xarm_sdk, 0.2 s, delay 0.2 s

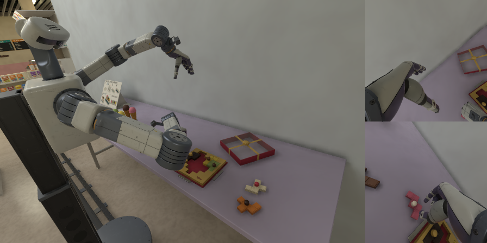R 493 -142 71, -1 0 -100, 81 59 -1, 13, tips 15 27 124, 15 66 126, 7 43 74, -10 40 66, -22 39 60. L 608 -122 444, 0 0 -100, -100 0 0, 96, tips 15 12 123, 21 -106 124, 4 -106 125, -13 -107 122, -28 -104 102. Base. Camera 16 -871 622, 53 73 -43, 77 -63 -11
right.set_servo_cartesian([493.1, -142.1, 71.1, -179.7, -0.2, 126.2])
right.set_gripper_position(114)
right.move_thumb(14.8, 27.0, 124.5)
right.move_index(15.3, 66.5, 125.9)
right.move_middle(6.5, 43.3, 73.8)
right.move_ring(-10.2, 40.2, 65.8)
right.move_little(-21.7, 38.8, 59.7)
left.set_servo_cartesian([607.8, -121.6, 443.9, 180.0, 0.0, -89.9])
left.set_gripper_position(850)
left.move_thumb(15.1, 12.0, 123.1)
left.move_index(21.1, -105.7, 124.2)
left.move_middle(4.0, -106.2, 125.3)
left.move_ring(-12.5, -106.9, 121.5)
left.move_little(-28.1, -104.4, 102.2)
base.move(0.0, 0.0, 0.0)

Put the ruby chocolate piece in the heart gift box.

right.set_servo_cartesian([489.5, -121.9, 52.4, -179.9, -0.2, 114.0])
right.set_gripper_position(115)
right.move_thumb(15.0, 27.5, 124.5)
right.move_index(14.7, 66.5, 125.8)
right.move_middle(6.5, 43.4, 74.0)
right.move_ring(-10.3, 40.3, 65.0)
right.move_little(-21.2, 39.3, 59.4)
left.set_servo_cartesian([608.0, -121.5, 443.8, 180.0, 0.0, -90.0])
left.move_thumb(15.0, 12.0, 123.1)
base.move(-0.1, 0.1, 0.0)
